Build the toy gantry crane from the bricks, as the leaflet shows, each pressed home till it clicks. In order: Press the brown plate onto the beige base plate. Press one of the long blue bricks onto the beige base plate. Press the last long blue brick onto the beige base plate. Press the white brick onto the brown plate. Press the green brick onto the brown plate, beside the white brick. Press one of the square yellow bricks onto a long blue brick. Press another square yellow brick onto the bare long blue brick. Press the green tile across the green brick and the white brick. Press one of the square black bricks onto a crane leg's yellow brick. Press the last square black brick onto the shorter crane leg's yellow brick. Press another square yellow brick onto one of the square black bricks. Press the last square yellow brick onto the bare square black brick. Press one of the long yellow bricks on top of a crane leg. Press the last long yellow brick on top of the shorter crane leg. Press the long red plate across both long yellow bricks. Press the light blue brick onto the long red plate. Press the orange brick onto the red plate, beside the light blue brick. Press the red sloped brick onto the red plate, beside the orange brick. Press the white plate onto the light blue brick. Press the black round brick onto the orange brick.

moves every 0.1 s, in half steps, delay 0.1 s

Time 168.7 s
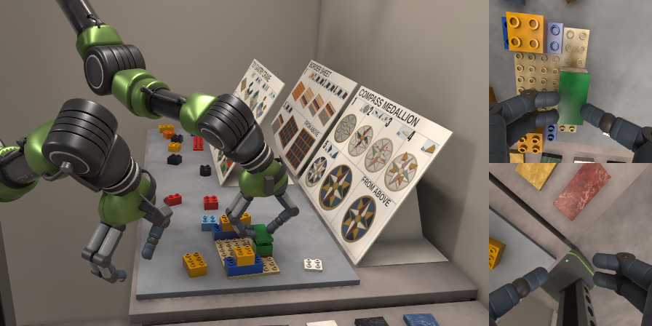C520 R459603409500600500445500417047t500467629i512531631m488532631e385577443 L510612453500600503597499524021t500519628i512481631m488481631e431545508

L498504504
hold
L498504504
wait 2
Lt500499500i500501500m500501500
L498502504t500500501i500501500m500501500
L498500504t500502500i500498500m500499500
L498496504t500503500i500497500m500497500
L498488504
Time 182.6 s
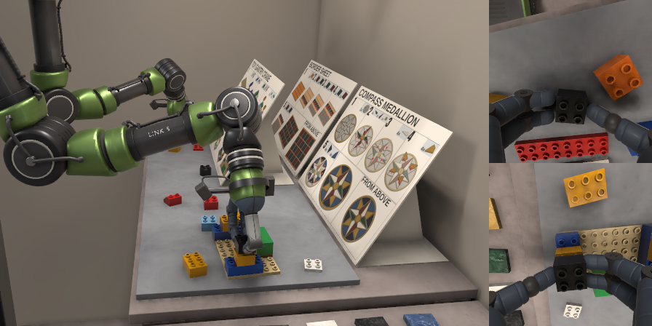C520 R502609437500600505476495597025t500479628i512521630m488521630e413571448 L448621625500600500514500599031t500525629i512476631m488477631e377577556

R496520500 Lt500497498i500503499m500503499
R496524500 Lt500488493i500508496m500508496
Lt500481487i500514492m500514492
R497508499 L500500500t500480486i500515492m500515492
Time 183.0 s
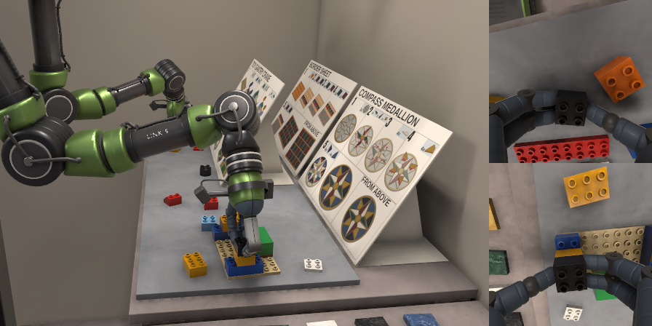C520 R502610437501600504476496597025t500479628i512521629m488521629e413571448 L447621625500600500514500599027t500523629i512478630m488479631e377577556

R499500498t500520488i500484493m500484493 Lt500480488i500516492m500516492
R499498498 Lt500482489
Lt500482490
hold
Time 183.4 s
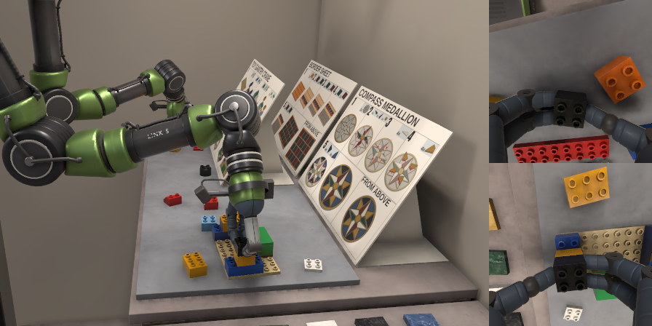C520 R502610437500600505476496597025t500479627i512521630m488521630e413571448 L447621625500600500514500599025t500521627i512478630m488479630e377577556

hold
hold
hold
L498498501
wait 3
Rt500515492i500487495m500487495 L499482498
R497498499t500505498i500495499m500495499 L502466492500502500500
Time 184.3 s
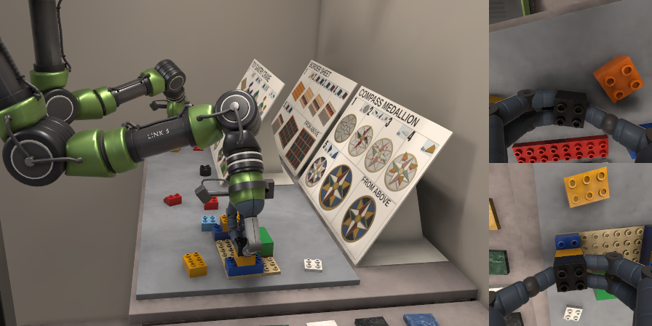C520 R502610437500600505476496597025t500479628i512521630m488521630e413571448 L447621625500600500514500599025t500521627i512479630m488479630e377577556

R497496499t500499500i500501500m500501500 L509452466500508500500
R497492499t500498500i500502500m500502500 L519452432500516500500
R499480498t500497499i500503499m500503499 L530462397498524501500
R496462498500496500500t500497499i500504499m500504499 L537474371497528499500
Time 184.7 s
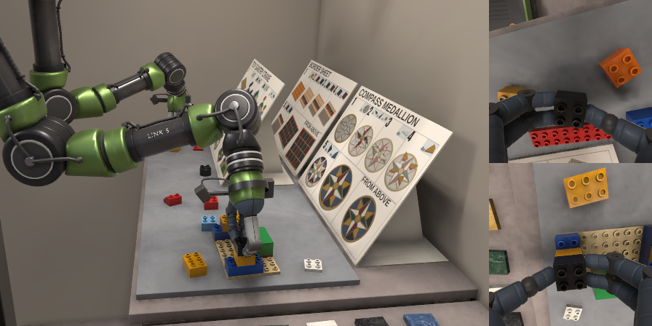C520 R502610437500600505476496597029t500477628i512523631m488523631e413571448 L449615620500600500518500598025t500521627i512479630m488479630e376577555

R479440489500484500500t500491501i500509500m500509500 L541484359497530499500
R454426479498470501500i500507500m500508500 L542488353497530499500t500482491i500517492m500517492
R421420464497456499500m500505501 L542490353498530501500
R396422454497448499500i500502500 L543488350496532500500
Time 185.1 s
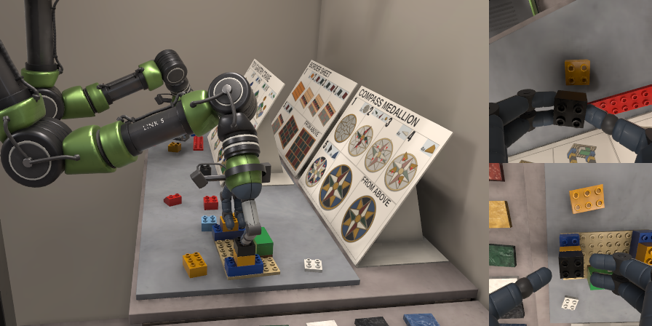C520 R499601435500600504468496595043t500470629i512530630m488530630e411571448 L456611597500600500535500594025t500521627i512479630m488479630e370577555

R380426448496444498500 L543488350496532500500
R377430447494442499500 L545488349496532500500
R387436451494448499500 L546488351496530500500
R402444457497454499500 L546490351497530502500
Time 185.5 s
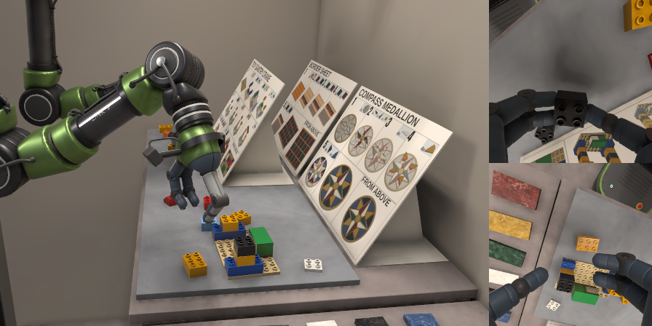C520 R480588427500600502439498580047t500467629i512531630m488532631e395576446 L463609571499600499552501585025t500521627i512479630m488479630e372577558

R426458469497466499500 L546488351497530502500
R447472476498476501500 L544490352497532502500
R471484488498486501500 L544488352496532500500
L544488352496532500500
